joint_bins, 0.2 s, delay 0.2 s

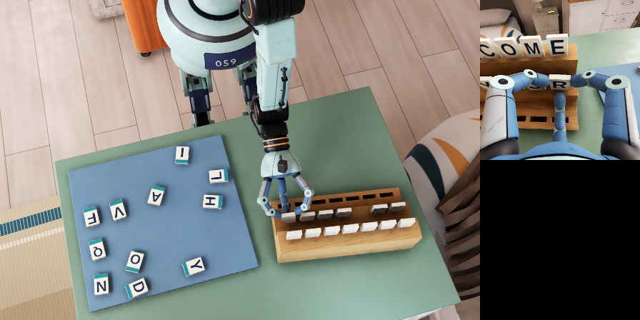R joints -5 47 127 10 -66 124, 579 9 79, 91 -8 -40, -30 -80 -52, 29, tips 0 -26 133, 22 13 134, -14 8 129. Torso joints 316. Base. Camera 939 -200 1291, -39 10 -91, 26 97 0

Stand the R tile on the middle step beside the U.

127 125 126 133 140 120 52 128 124 130 132 133 130 127 129 128 128 128 128 128
